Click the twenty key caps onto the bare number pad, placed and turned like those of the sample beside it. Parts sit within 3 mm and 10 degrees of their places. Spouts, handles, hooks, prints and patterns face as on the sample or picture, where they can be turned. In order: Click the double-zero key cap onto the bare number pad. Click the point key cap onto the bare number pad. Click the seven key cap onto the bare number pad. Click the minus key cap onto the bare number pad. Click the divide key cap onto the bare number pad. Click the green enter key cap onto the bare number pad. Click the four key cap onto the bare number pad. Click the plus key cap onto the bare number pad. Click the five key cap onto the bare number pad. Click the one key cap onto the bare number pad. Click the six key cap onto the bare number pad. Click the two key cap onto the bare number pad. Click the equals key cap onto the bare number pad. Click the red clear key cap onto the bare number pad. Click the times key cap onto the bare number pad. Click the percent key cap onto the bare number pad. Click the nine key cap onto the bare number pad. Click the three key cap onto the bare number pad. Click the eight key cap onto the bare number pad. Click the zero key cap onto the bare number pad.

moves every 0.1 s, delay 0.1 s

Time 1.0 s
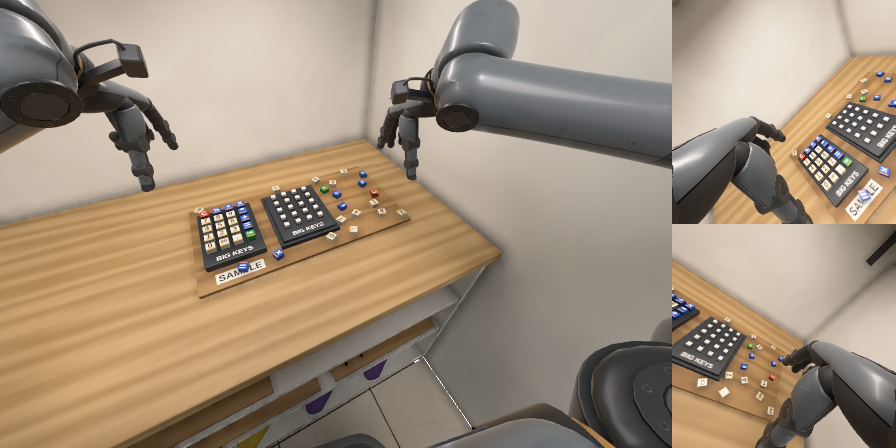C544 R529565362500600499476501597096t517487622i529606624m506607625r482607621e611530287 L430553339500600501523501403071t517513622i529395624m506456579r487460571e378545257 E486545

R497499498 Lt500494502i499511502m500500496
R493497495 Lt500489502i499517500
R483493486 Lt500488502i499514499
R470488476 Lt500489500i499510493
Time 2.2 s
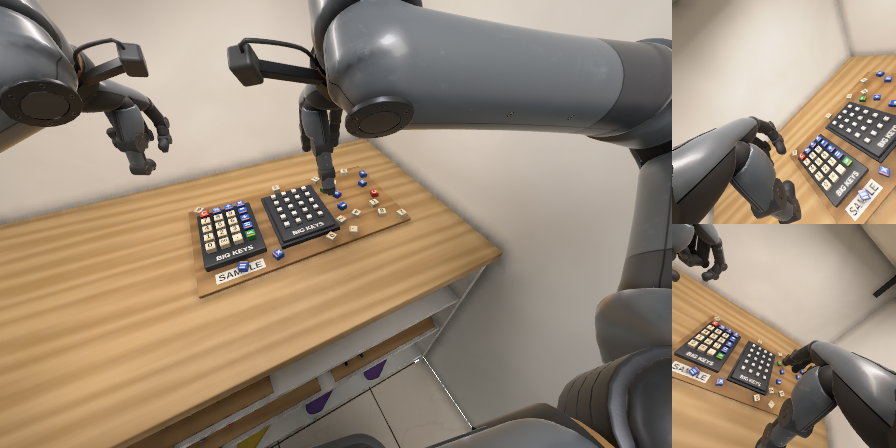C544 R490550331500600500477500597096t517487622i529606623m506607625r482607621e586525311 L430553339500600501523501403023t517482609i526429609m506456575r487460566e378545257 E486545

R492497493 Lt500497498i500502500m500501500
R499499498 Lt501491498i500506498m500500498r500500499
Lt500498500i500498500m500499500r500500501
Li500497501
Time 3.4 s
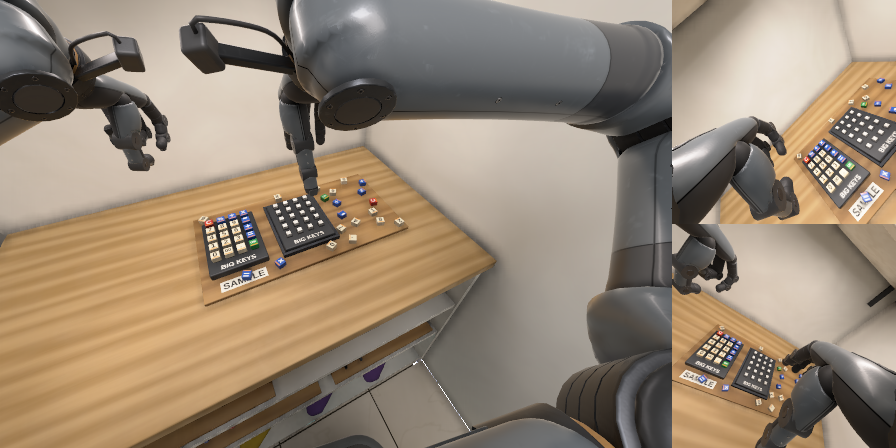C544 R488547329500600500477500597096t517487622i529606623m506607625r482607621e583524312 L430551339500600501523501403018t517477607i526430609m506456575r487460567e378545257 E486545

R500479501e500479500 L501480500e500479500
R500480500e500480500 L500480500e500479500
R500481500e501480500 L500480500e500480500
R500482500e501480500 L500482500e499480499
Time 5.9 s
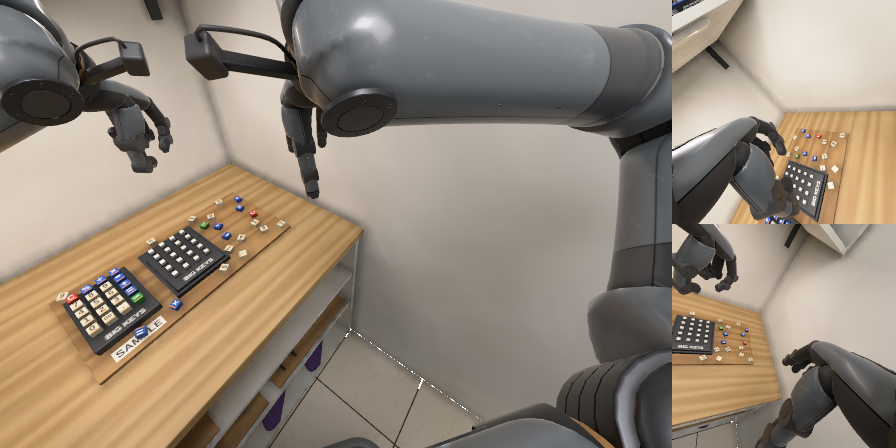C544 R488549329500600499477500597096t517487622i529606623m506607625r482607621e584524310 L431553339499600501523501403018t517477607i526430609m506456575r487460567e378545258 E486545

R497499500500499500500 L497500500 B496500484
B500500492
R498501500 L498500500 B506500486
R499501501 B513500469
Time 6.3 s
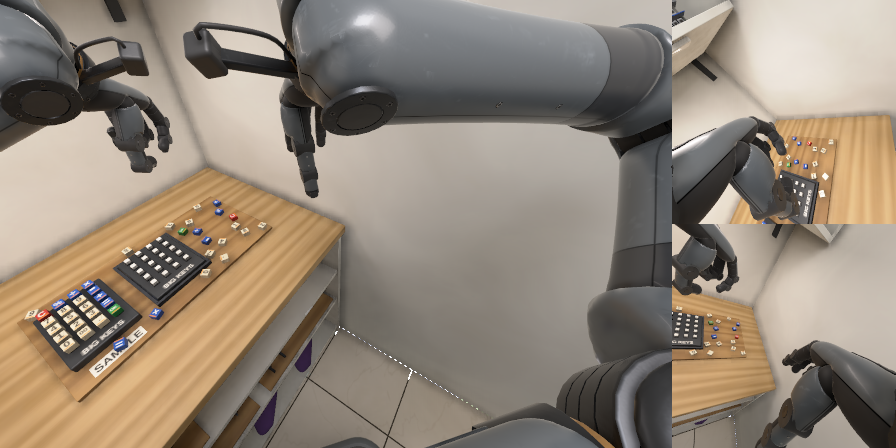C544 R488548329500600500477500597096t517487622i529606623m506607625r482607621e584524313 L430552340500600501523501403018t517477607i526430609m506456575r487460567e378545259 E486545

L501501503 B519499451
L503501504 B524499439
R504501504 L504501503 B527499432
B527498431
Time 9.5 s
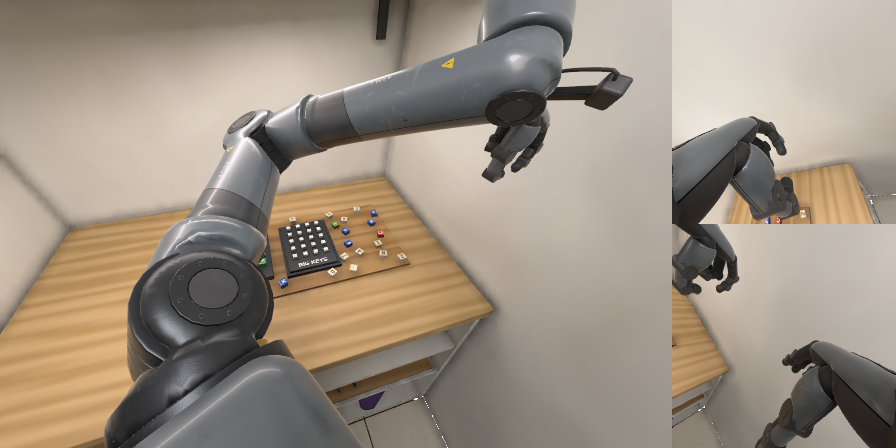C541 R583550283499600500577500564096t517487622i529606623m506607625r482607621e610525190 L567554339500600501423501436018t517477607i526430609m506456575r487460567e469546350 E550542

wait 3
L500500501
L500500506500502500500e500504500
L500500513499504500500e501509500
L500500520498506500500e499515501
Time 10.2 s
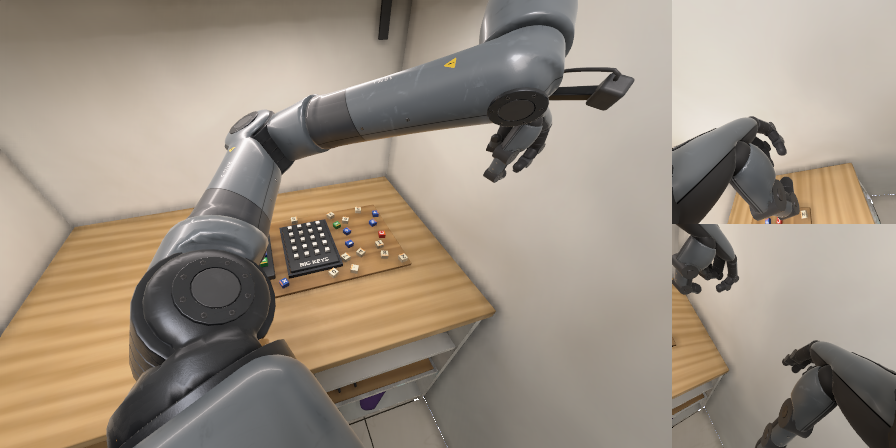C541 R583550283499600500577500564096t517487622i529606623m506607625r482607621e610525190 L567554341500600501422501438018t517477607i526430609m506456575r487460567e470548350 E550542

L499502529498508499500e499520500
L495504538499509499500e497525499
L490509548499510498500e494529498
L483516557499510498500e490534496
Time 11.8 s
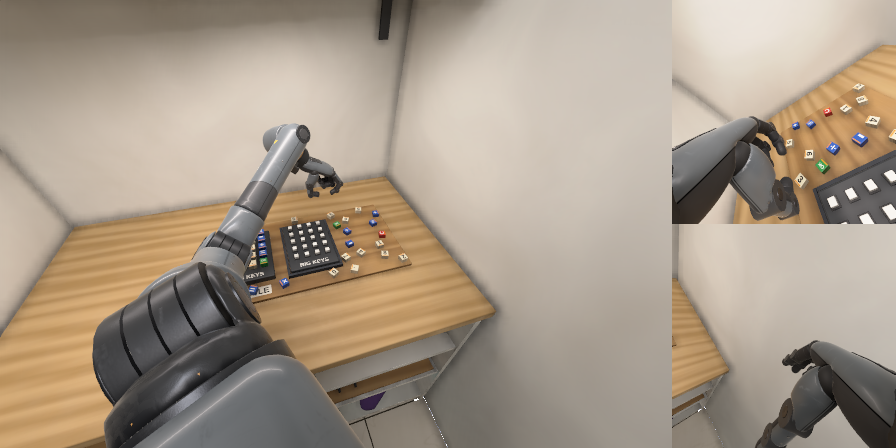C541 R583550283499600500577500564096t517487622i529606623m506607625r482607621e610525190 L482626420504600498408503460018t517477607i526430609m506456575r487460567e442597328 E550542

L454530495501499503500e489507488
L473518496
L490507498
hold
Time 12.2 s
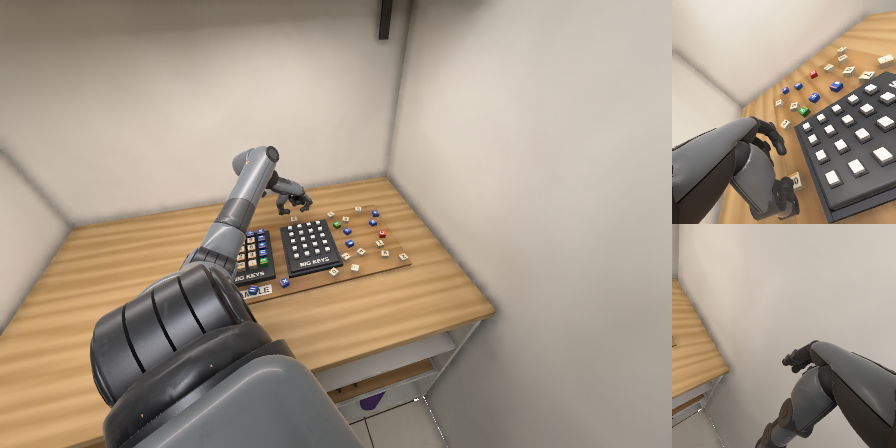C541 R583550283499600500577500564096t517487622i529606623m506607625r482607621e610525190 L464638419501600499409501459018t517477607i526430609m506456575r487460567e439599325 E550542

hold
hold
hold
hold
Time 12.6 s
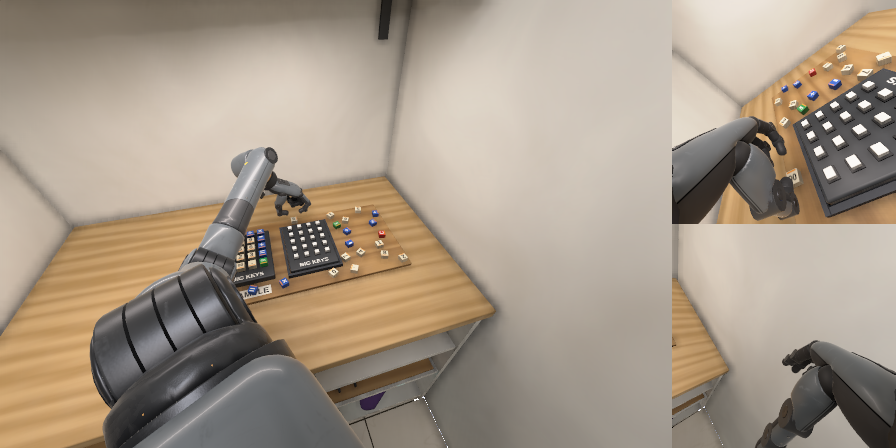C541 R583550283499600500577500564096t517487622i529606623m506607625r482607621e610525190 L465637419500600500409500459018t517477607i526430609m506456575r487460567e438599325 E550542

L500499500
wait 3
L498512505501499501500
L497523509501498501500
L498525507500498500500
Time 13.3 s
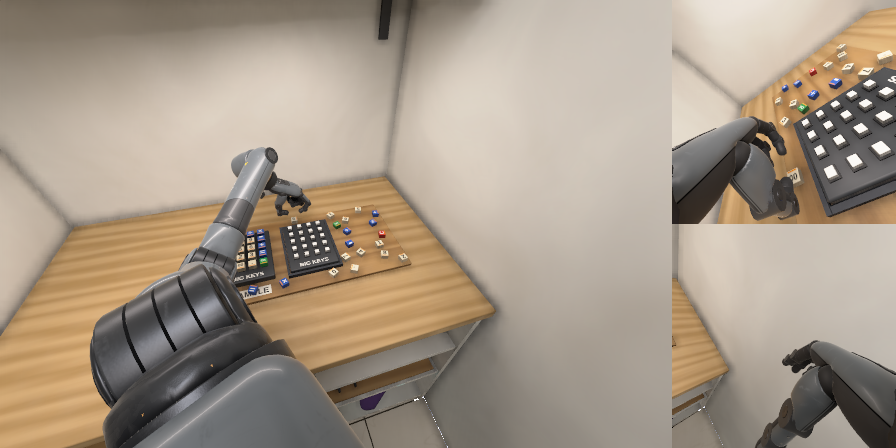C541 R583550283499600500577500564096t517487622i529606623m506607625r482607621e610525190 L464641420500600500409500458018t517477607i526430609m506456575r487460567e440599326 E550542

L500521503
L500517500
L500512499
hold
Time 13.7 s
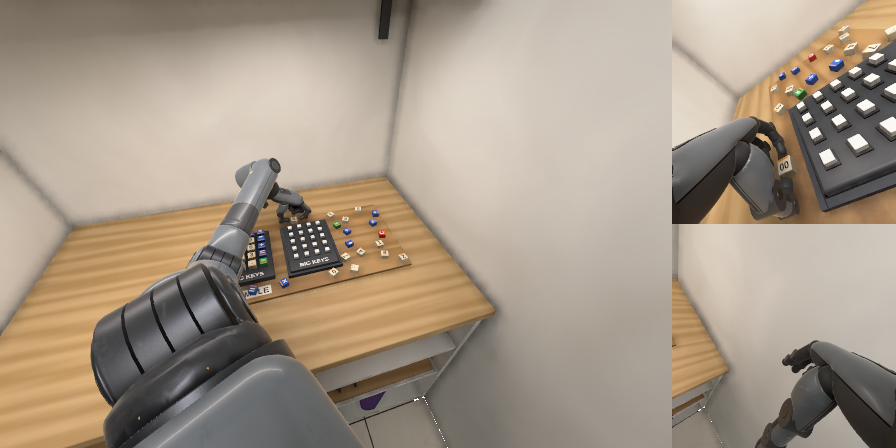C541 R583550283499600500577500564096t517487622i529606623m506607625r482607621e610525190 L464649422500600500410500457018t517477607i526430609m506456575r487460567e442599326 E550542

L500505499
hold
hold
L499498499t500502501i500498501
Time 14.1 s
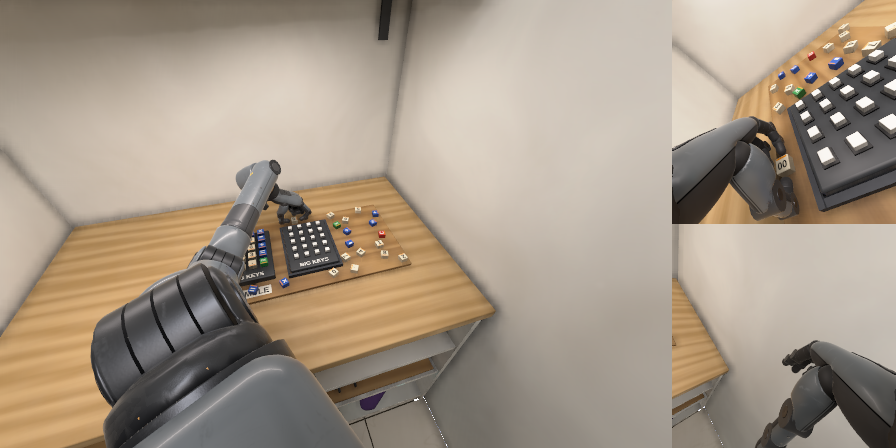C541 R583550283499600500577500564096t517487622i529606623m506607625r482607621e610525190 L464649422500600501410500457018t517477607i526430608m506456575r487460567e442600327 E550542

L499492499t500498501i500502501
L500492500t500492500i499508500
Lt500488500i499512500
Lt500495500i500503500
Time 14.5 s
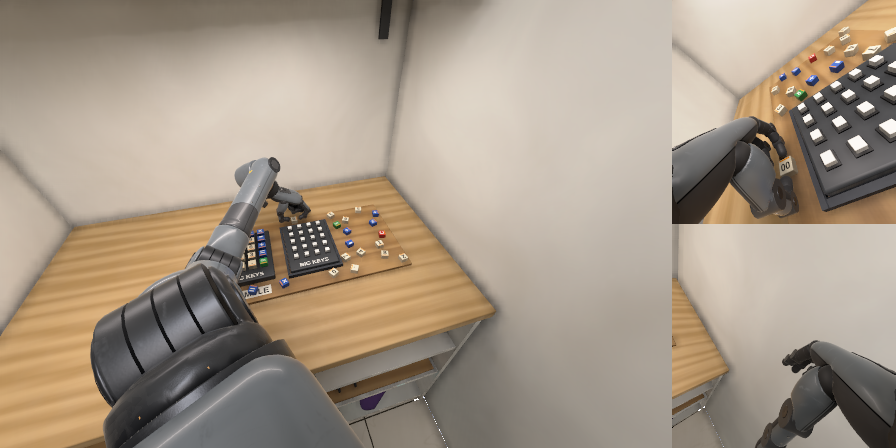C541 R583550283499600500577500564096t517487622i529606623m506607625r482607621e610525190 L464647421500600500410500457009t517472608i525436609m506456575r487460567e441599326 E550542

Lt501494497i500506496m500500498r500500498
Lt502487493i499513491m500500497r500500497
Lt503481490i498518488
Lt503483491m500500497r500500497
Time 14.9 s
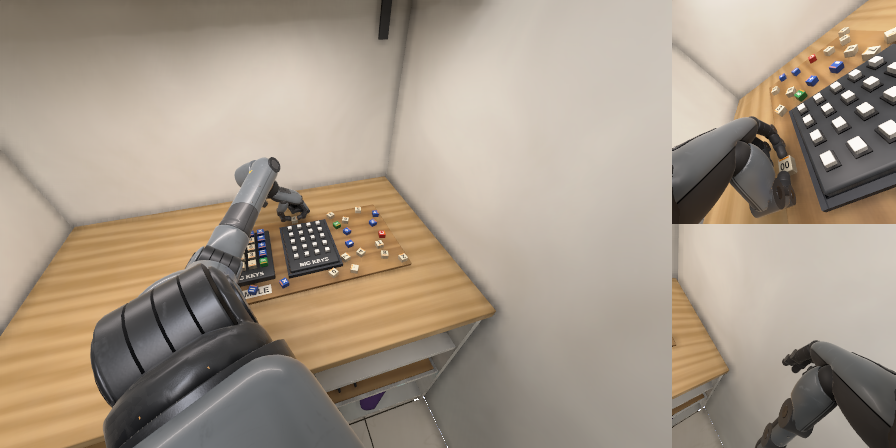C541 R583550283499600500577500564096t517487622i529606623m506607625r482607621e610525190 L464647421500600500410500457006t517469607i525437608m506456572r487460564e441599326 E550542

Lt503481490i498520488m500500497r500500497
Lm500500497
Lm500500497r500500497
Lm500500497
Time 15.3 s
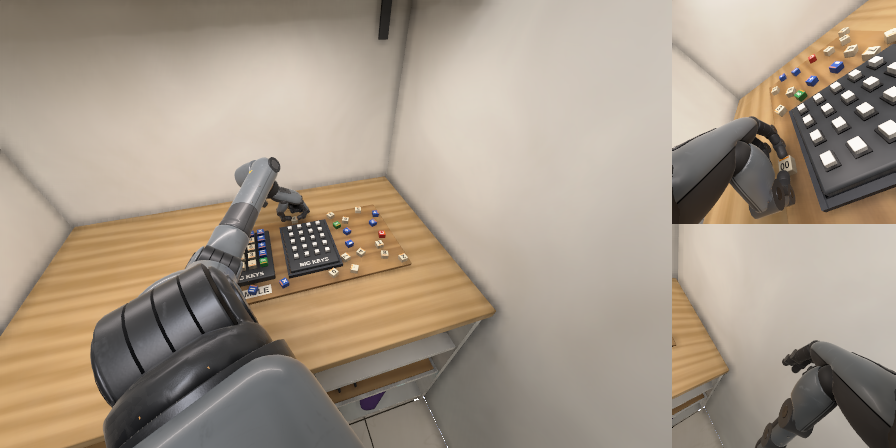C541 R583550283499600500577500564096t517487622i529606623m506607625r482607621e610525190 L464647421500600500410500457006t517468607i525437609m506456569r487460561e441599326 E550542

hold
L500497500m500500497r500499497
L500493498500501500500
L503485491500508500500
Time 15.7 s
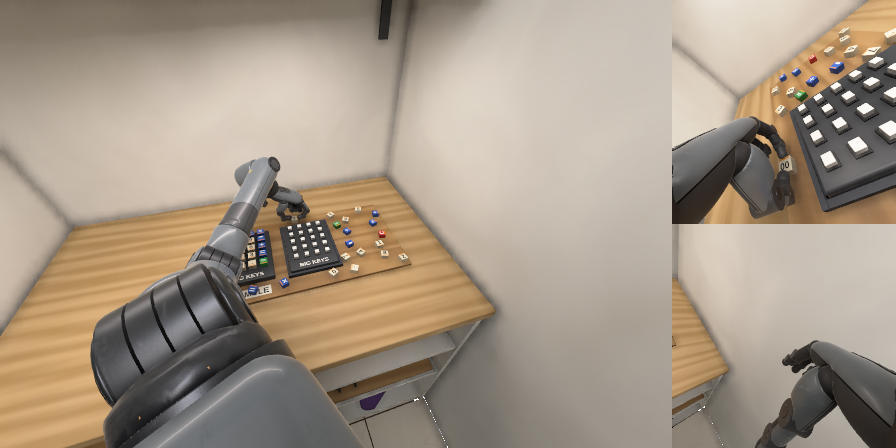C541 R583550283499600500577500564096t517487622i529606623m506607625r482607621e610525190 L464645421500600500409500458005t517468607i525437609m506456566r487459558e440599326 E550542

L507478483500518500500t504481490m500499498r500499499
L512474471500530500500
L516476461500540500500
L518485455500545500500
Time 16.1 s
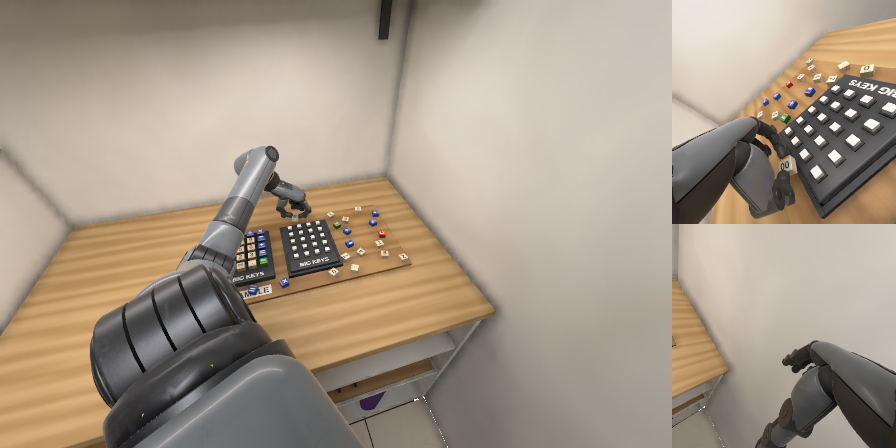C541 R583550283499600500577500564096t517487622i529606623m506607625r482607621e610525190 L468636410499600501400499497006t517468607i525437609m506455564r487458557e437598325 E550542

L518494455499547500500e488489501
L517499455499547500500e477476503
L517500455499547500500e473466506
L516502457499544500500e479463509
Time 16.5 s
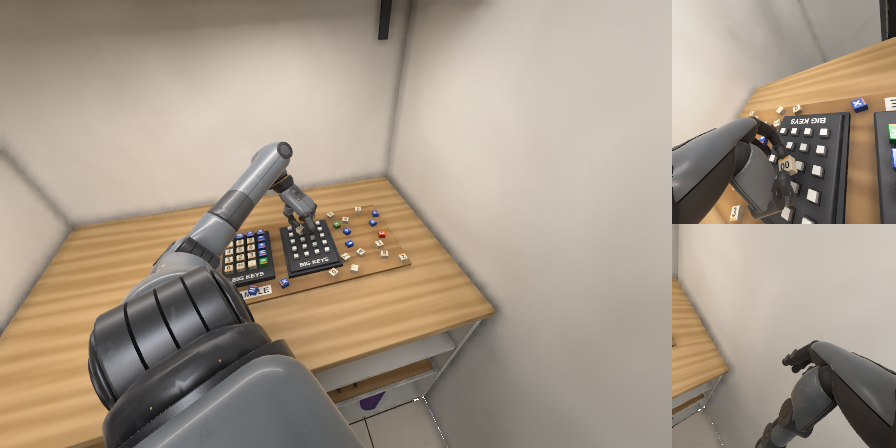C541 R583550283499600500577500564096t517487622i529606623m506607625r482607621e610525190 L476634390499600502422498562006t517468607i525437609m506455564r487458557e429589326 E550542

L514504461498539500500e487465510
L510505473498527500500e494475508
L505505485499515499500e498487505
L502503494499506499500e500495503
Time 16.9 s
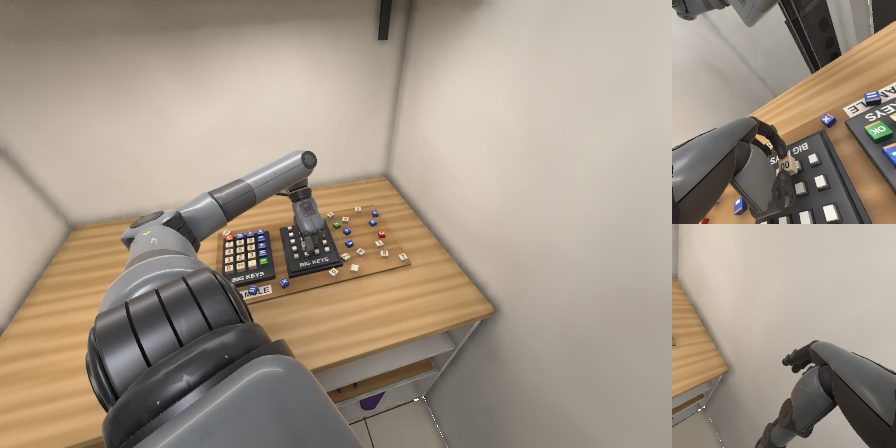C541 R583550283499600500577500564096t517487622i529606623m506607625r482607621e610525190 L480636378500600501454499589006t517468607i525437609m506455564r487458557e424579329 E550542

L500501498499502500500
hold
hold
hold
L500506498500498500500
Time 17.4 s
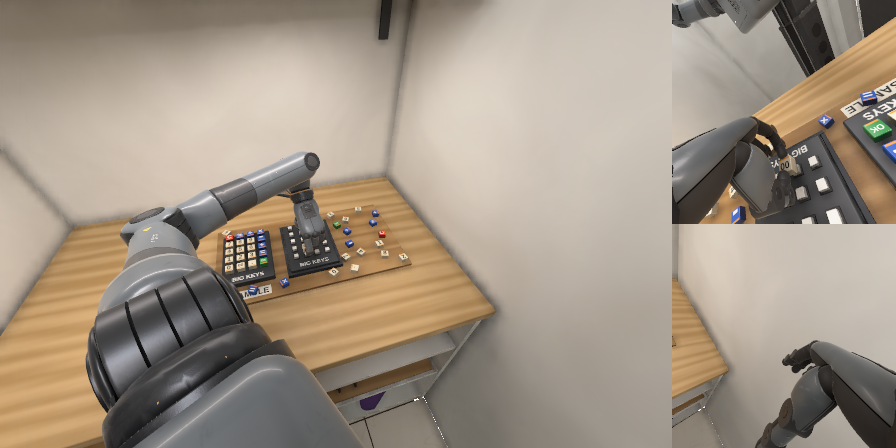C541 R583550283499600500577500564096t517487622i529606623m506607625r482607621e610525190 L480637378499600500456499590006t517468607i525437609m506455564r487458557e425578329 E550542

L500511497500496500500
L500511498
L500508500500499501500
L500507500
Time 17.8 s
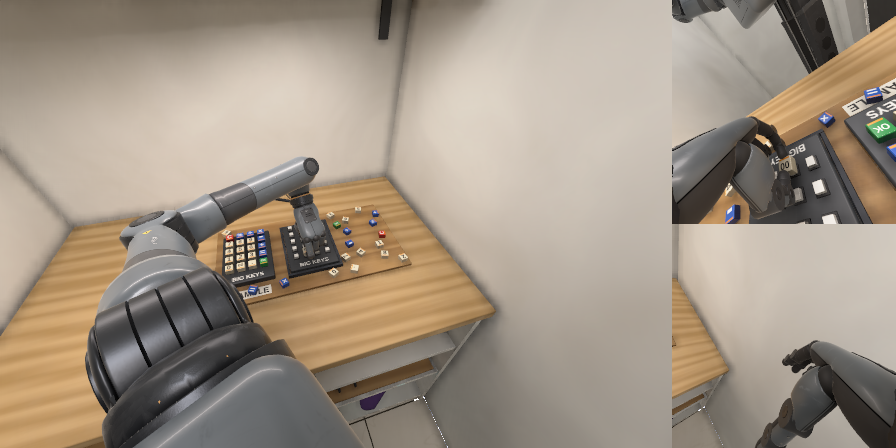C541 R583550283499600500577500564096t517487622i529606623m506607625r482607621e610525190 L481640377499600500453500588006t517468607i525437609m506455564r487458557e425580329 E550542

L500508500
L500508500
L500510499
L500510500
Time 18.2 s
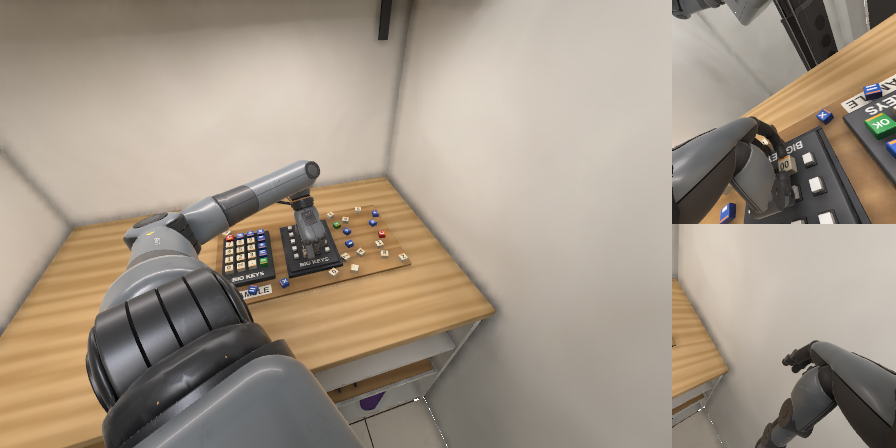C541 R583550283499600500577500564096t517487622i529606623m506607625r482607621e610525190 L480642377499600501453499588006t517469607i525437608m506455564r487458557e425581329 E550542

hold
L499509500
hold
L499508500t503484494i499515493
L499505500t501495498i500506498
L499501500t500501500i500499500
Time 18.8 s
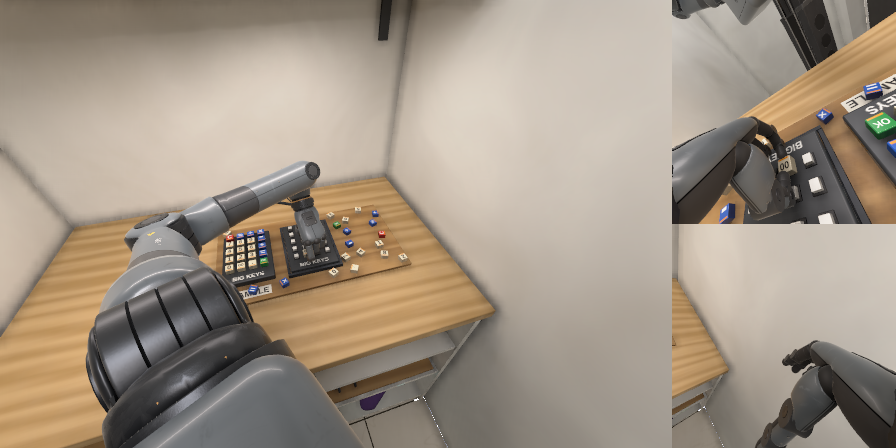C541 R583550283499600500577500564096t517487622i529606623m506607625r482607621e610525190 L481642377499600501453499588007t517470606i525438607m506455564r487458557e425581329 E550542

L500500500t500502500
L500499500t500502501i500498500
L500498500t500503501i500498500
L500497500t500503501i500497500
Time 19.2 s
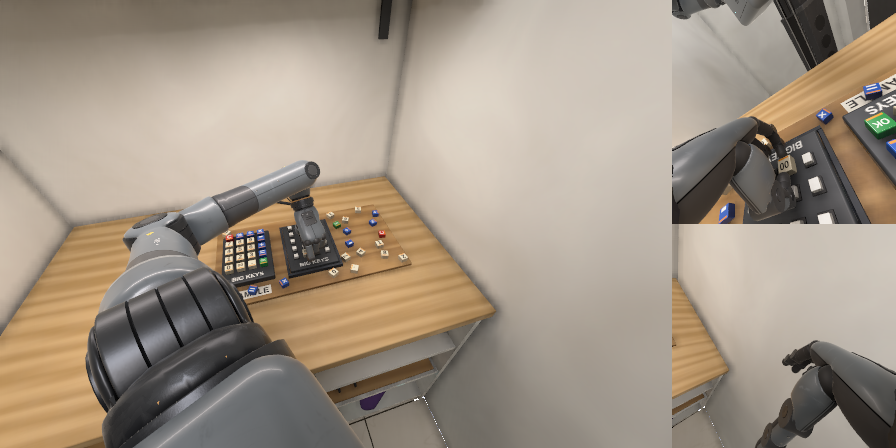C541 R583550283499600500577500564096t517487622i529606623m506607625r482607621e610525190 L480642377499600500452499588010t517472607i526436608m506455564r487458557e425580328 E550542

Lt500502500m500500501
L500498500i500498501m500501505r500501505
L500495500t500501500m500502507
L500492500i500499501m500501508r500501505
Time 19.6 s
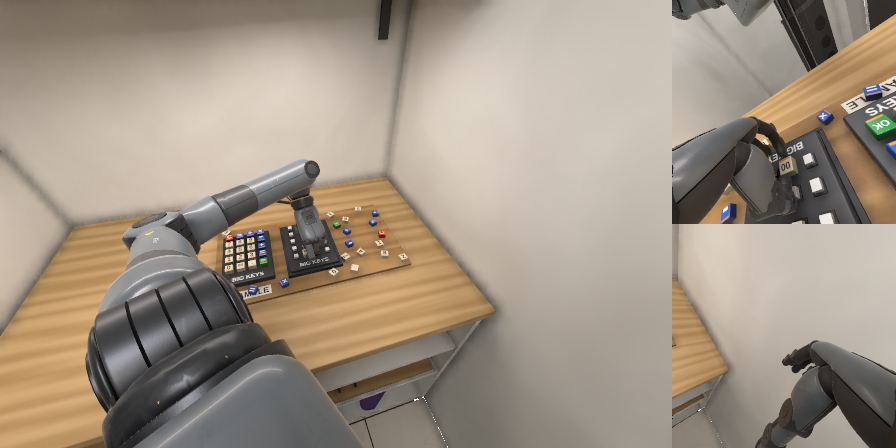C541 R583550283499600500577500564096t517487622i529606623m506607625r482607621e610525190 L480641377499600500453499588013t517474607i526433608m506456566r487459559e425580328 E550542

L500492499t501501501m500500506r500501505
L500493499m500499504r500501505
L500495500i500499500
hold
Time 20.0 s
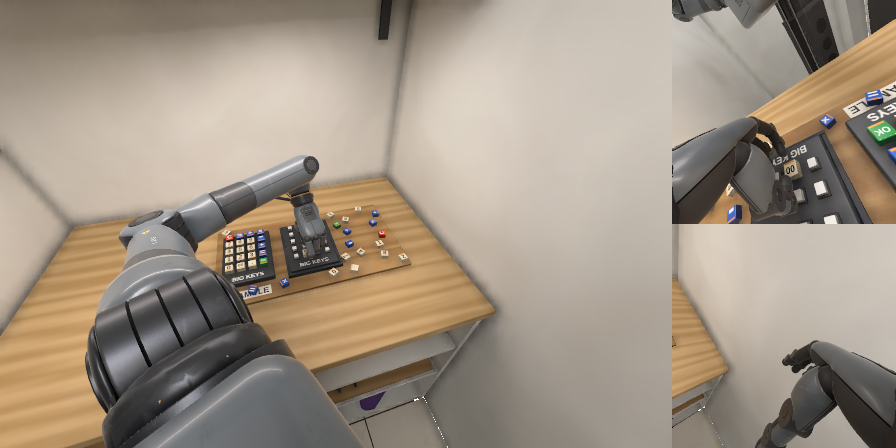C541 R583550283499600500577500564096t517487622i529606623m506607625r482607621e610525190 L480638377499600500452499588014t517475608i526433609m506456574r487460566e424579329 E550542

Lm500500501
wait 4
L500501500
hold
hold
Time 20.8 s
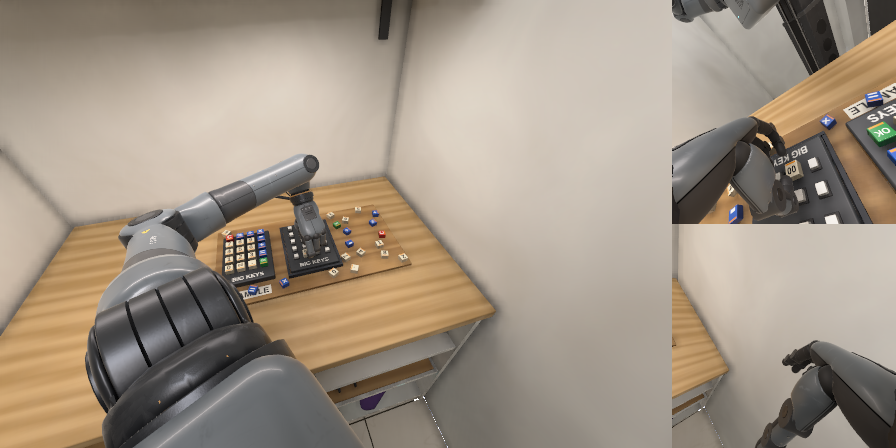C541 R583550283499600500577500564096t517487622i529606623m506607625r482607621e610525190 L480638377499600500452499588015t517475608i526432609m506456575r487460567e424579329 E550542

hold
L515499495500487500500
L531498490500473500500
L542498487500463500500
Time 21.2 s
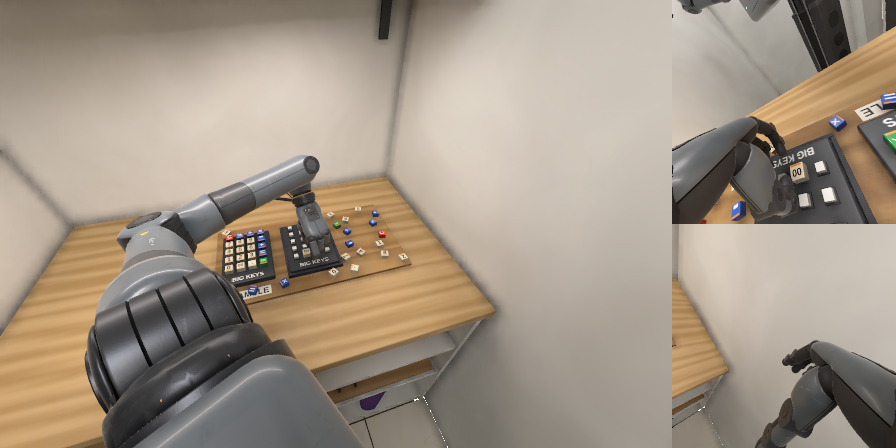C541 R583550283499600500577500564096t517487622i529606623m506607625r482607621e610525190 L487637375498600500436499577015t517475608i526432609m506456575r487460567e423580326 E550542

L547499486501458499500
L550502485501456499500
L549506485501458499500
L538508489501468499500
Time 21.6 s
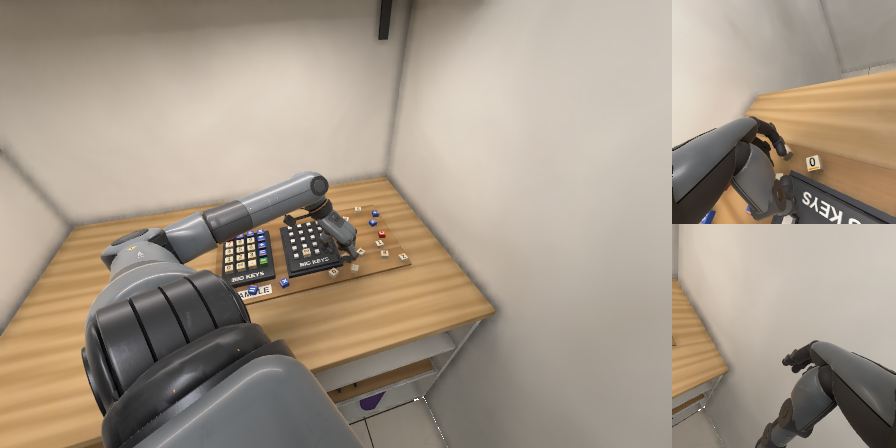C541 R583550283499600500577500564096t517487622i529606623m506607625r482607621e610525190 L507638369498600500403498526015t517475608i526432609m506456575r487460567e419584321 E550542

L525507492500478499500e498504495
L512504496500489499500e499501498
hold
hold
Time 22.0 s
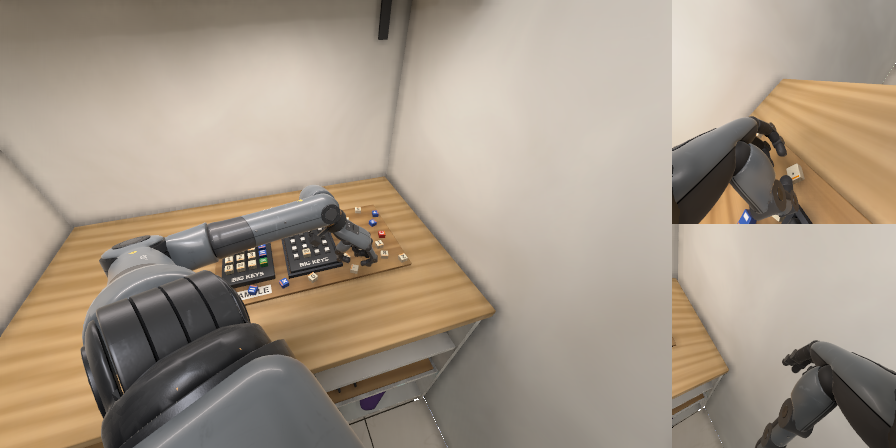C541 R583550283499600500577500564096t517487622i529606623m506607625r482607621e610525190 L514640366499600500400499506015t517475608i526432609m506456575r487460567e418585319 E550542

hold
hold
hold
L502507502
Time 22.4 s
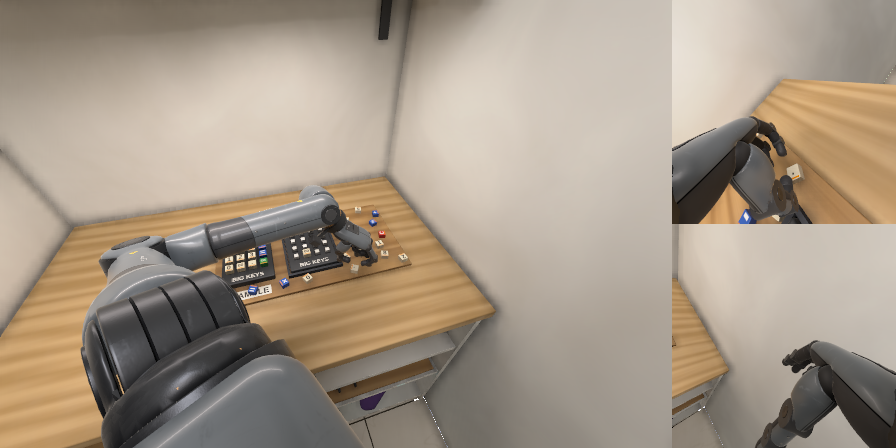C541 R583550283499600500577500564096t517487622i529606623m506607625r482607621e610525190 L514640367499600500400499506015t517475608i526432609m506456575r487460567e418585319 E550542

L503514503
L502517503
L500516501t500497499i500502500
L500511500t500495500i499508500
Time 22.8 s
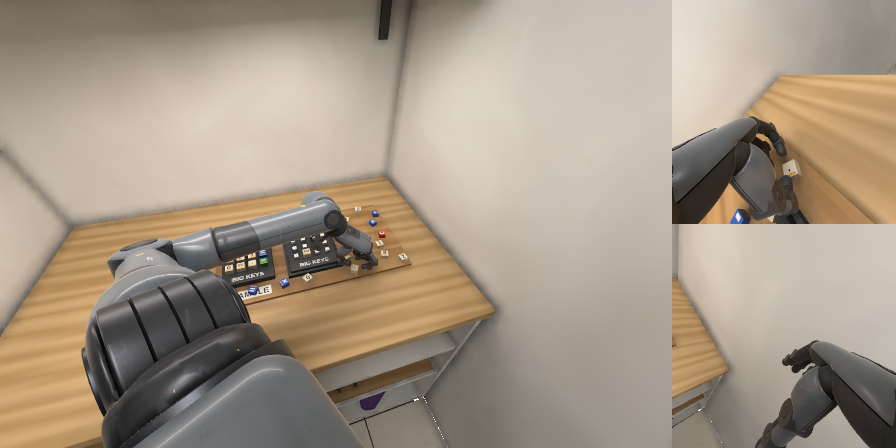C541 R583550283499600500577500564096t517487622i529606623m506607625r482607621e610525190 L515647367499600500400499506014t518475608i526432609m506456575r487460567e420588319 E550542

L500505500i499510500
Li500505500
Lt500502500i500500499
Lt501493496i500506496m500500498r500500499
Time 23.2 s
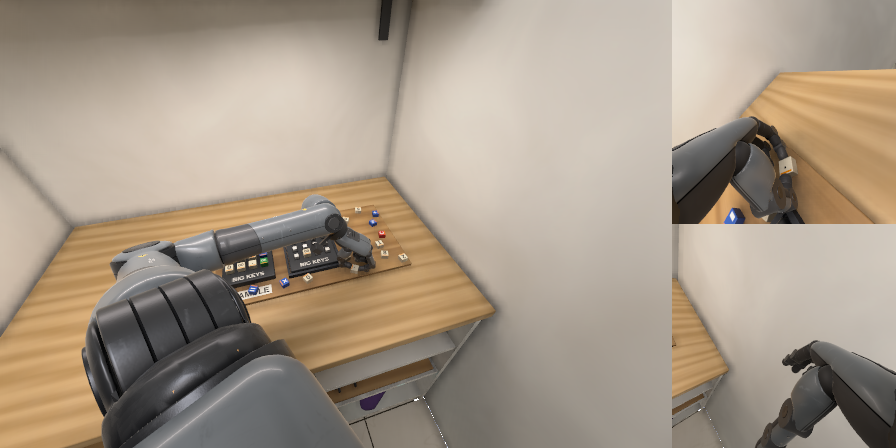C541 R583550283499600500577500564096t517487622i529606623m506607625r482607621e610525190 L515647368499600500400499506009t517473608i525438609m506456575r487460567e420588320 E550542

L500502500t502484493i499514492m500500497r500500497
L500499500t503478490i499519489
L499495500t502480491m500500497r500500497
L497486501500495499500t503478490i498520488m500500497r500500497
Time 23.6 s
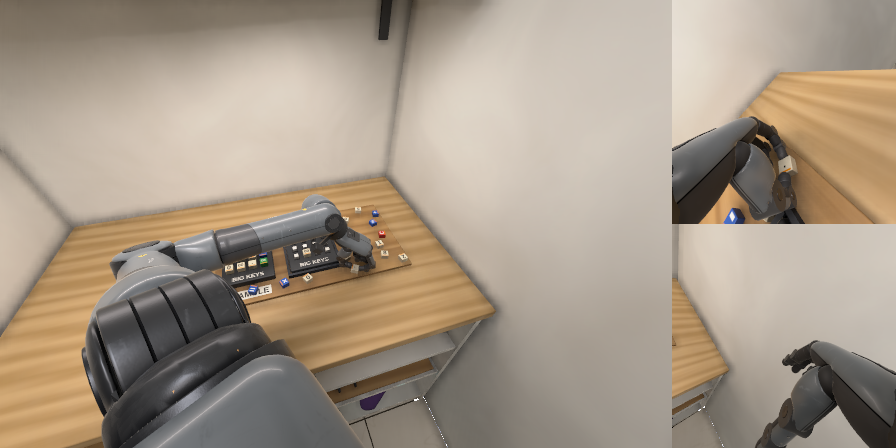C541 R583550283499600500577500564096t517487622i529606623m506607625r482607621e610525190 L515647368499600500400499506007t517471607i525439609m506456572r487460564e420588320 E550542

L494478502500488500500t503482492i499517490m500500497r500500497
L488474503500476500500t502487494i499514492m500500497r500500497
L483476504500466500500t502490496i499511494m500500497r500500497
L480486505500459500500t502488495i499512493m500500497e485511470
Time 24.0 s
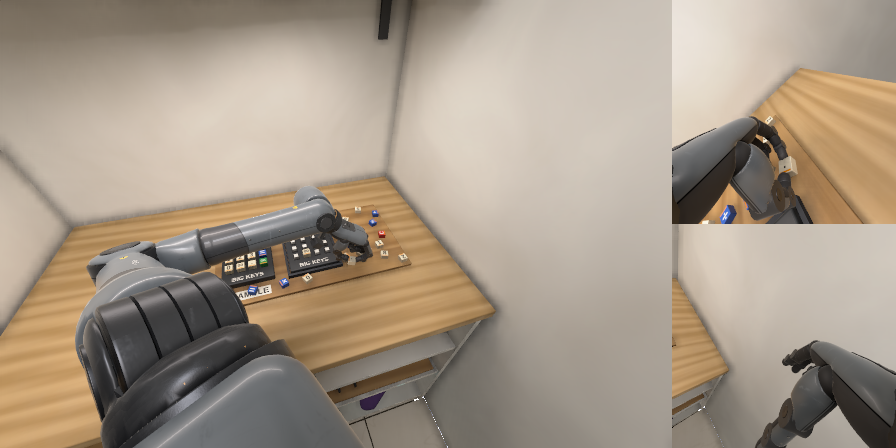C541 R583550283499600500577501564096t517487622i529606623m506607625r482607621e610525190 L510637369500600500404500473007t517471607i525439609m506456568r487460560e413585314 E550542

L479496507501455500500t503487494i499514492m500500497r500499497e494524468
L478500508501453500500t503485493i499515491m500500497e501529469
L478501507500452501500t504483493i499516490e509531474
L478501507500453501500t504482492i499518489m500499498r500499499e515529481
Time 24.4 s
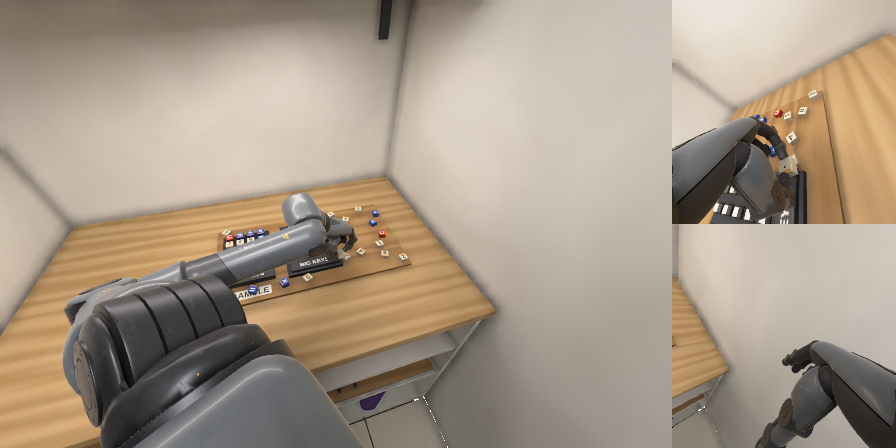C541 R583550283499600500577500564096t517487622i529606623m506607625r482607621e610525190 L500635372500600500444500417007t517471607i525439609m506456564r487459557e413597301 E550542

L478501507501453501500t503482492r500498499e519527489
L478501507501453501500e523525496
L479501507500454501500t503483492i499517489e526523502
L482503506500460501500
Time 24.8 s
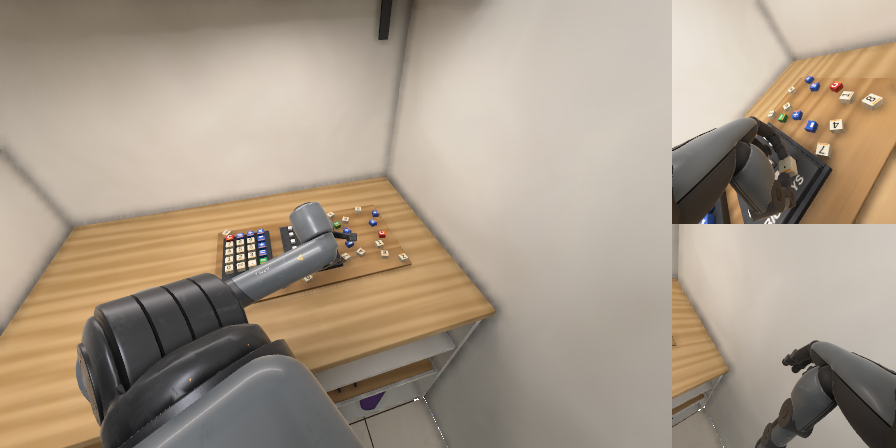C541 R583550283499600500577500564096t517487622i529606623m506607625r482607621e610525190 L490635376501600501510501400007t517471608i525440609m506455563r486457556e422607297 E550542

L486505505500468501500
L491506503500479501500t504484493i499516490
L496505501499489501500
L498503500t503486494i499515491
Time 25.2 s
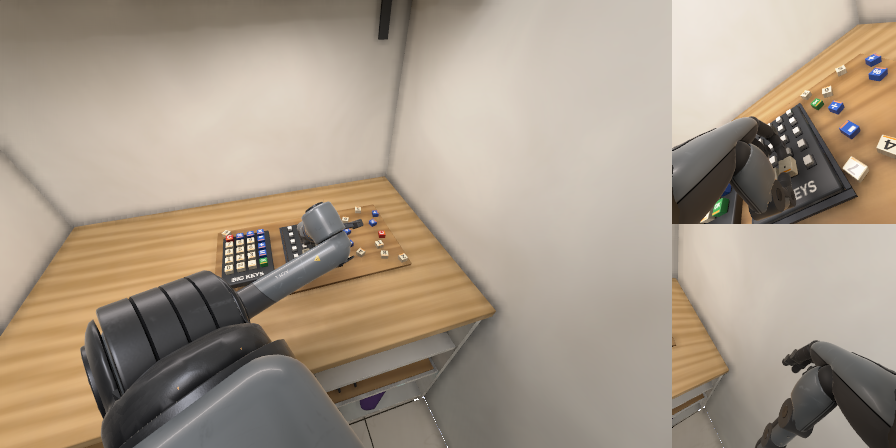C541 R583550283499600500577500564096t517487622i529606623m506607625r482607621e610525190 L486637377500600501543500410007t517471608i525440609m506455563r486457556e429612298 E550542

L500501500500499501500t502490496i499511494
Lt501494497i499508495
L500500500
hold
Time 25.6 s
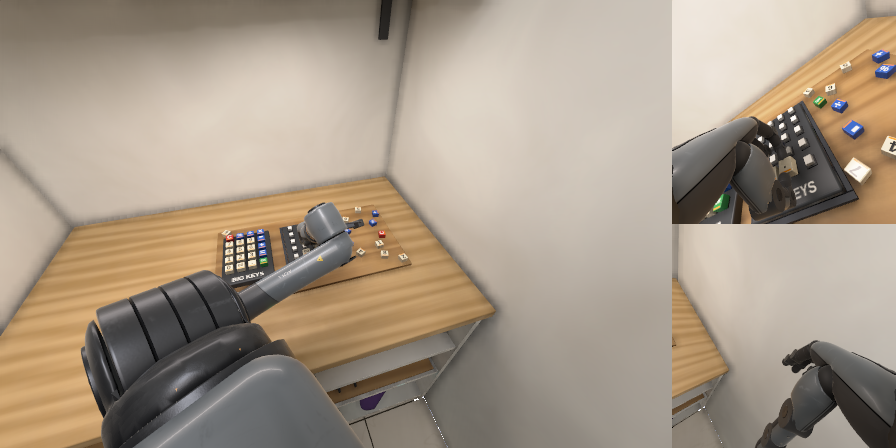C541 R583550283499600500577500564096t517487622i529606623m506607625r482607621e610525190 L486637378499600501544501410008t517471607i525440609m506455563r486457556e429612299 E550542

Lt502493497
Lt502492497
Li499509495
hold
L499500501502498500500
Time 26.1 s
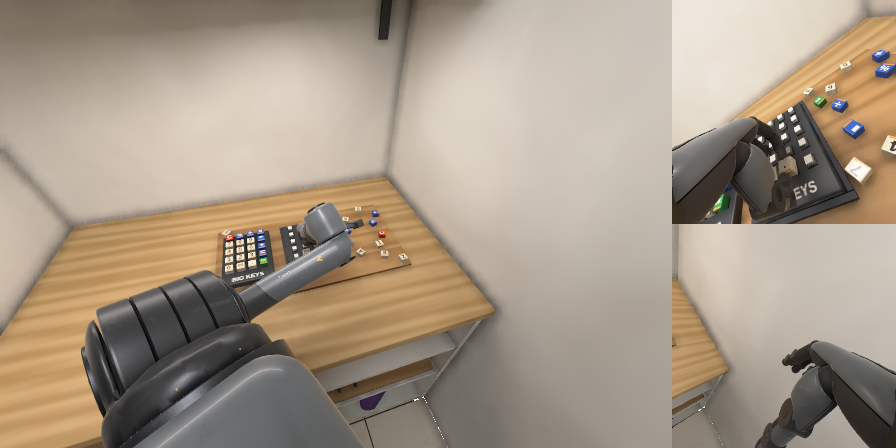C541 R583550283499600500577500564096t517487622i529606623m506607625r482607621e610525190 L486637378499600501544501410008t517471607i525440609m506455563r486457556e429612299 E550542

L497501502503496501500
L496504502503496501500
L497506502503497501500
L499507501
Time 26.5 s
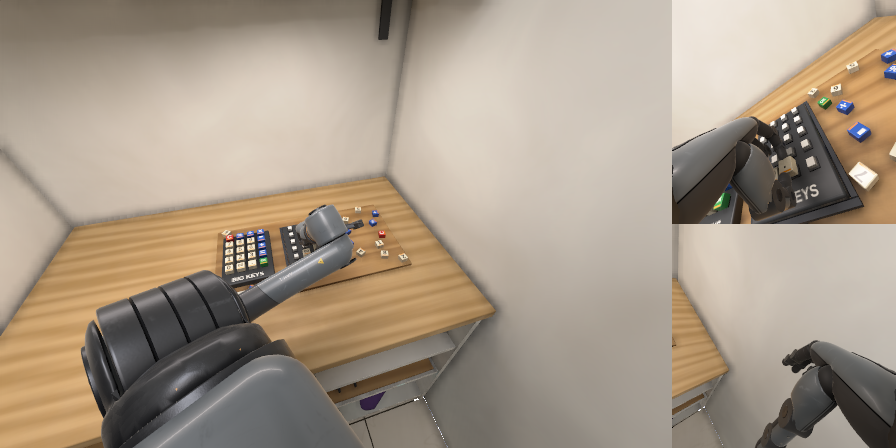C541 R583550283499600500577500564096t517487622i529606623m506607625r482607621e610525190 L484638378498600504548505412008t517471607i525440609m506455563r486457556e429613298 E550542

L499507500
L500508499
L500508499
L500510500t502490496i499511494
